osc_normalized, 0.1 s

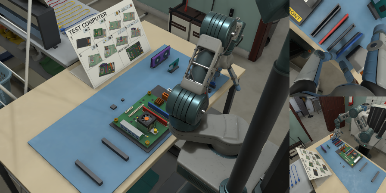R 311 -316 80, 13 1 -99, 3 -100 -1, 18, tips 0 -18 157, 124 0 138, 0 18 157, -124 0 138. Base. Camera -167 724 1070, 46 -52 -72, -75 -66 1

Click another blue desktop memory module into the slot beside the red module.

[0.000, -0.007, -0.008, -0.009, -0.001, -0.006, 0.77, 0.000, 0.000, 0.000, 0.000, 0.000, 0.000, 0.000, 0.000, 0.000, 0.000, 0.000, 0.000, 0.000, 0.000, 0.000]
